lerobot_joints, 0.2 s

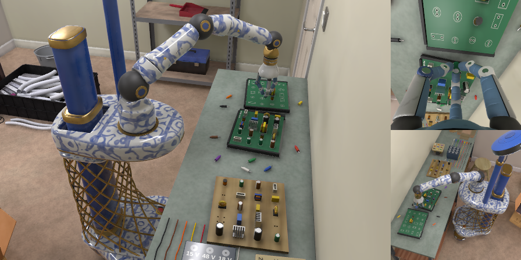R joints -52 57 -28 60 25 68 46, 533 377 110, 1 -1 -100, 94 -34 1, 10, tips 0 -13 146, 12 7 146, -10 6 147. Torso joints 536. Base. Camera 516 -1027 940, -17 78 -61, 98 22 0
{"j1.pos": -52.2, "j2.pos": 57.5, "j3.pos": -28.2, "j4.pos": 59.6, "j5.pos": 24.6, "j6.pos": 68.4, "j7.pos": 46.4, "grip.pos": 7, "thumb_x.pos": 0.0, "thumb_y.pos": -13.0, "thumb_z.pos": 146.2, "index_x.pos": 12.5, "index_y.pos": 6.9, "index_z.pos": 145.9, "middle_x.pos": -10.4, "middle_y.pos": 6.1, "middle_z.pos": 146.6, "t1.pos": 536.3, "forward.pos": 0.0, "left.pos": 0.0, "turn_left.pos": 0.0}

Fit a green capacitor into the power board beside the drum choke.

{"j1.pos": -52.3, "j2.pos": 62.1, "j3.pos": -26.1, "j4.pos": 52.7, "j5.pos": 24.3, "j6.pos": 69.7, "j7.pos": 45.1, "grip.pos": 0, "thumb_x.pos": 0.0, "thumb_y.pos": -5.5, "thumb_z.pos": 142.6, "index_x.pos": 3.2, "index_y.pos": 2.0, "index_z.pos": 140.6, "middle_x.pos": -0.5, "middle_y.pos": 0.1, "middle_z.pos": 140.9, "t1.pos": 536.3, "forward.pos": 0.1, "left.pos": 0.0, "turn_left.pos": 0.0}
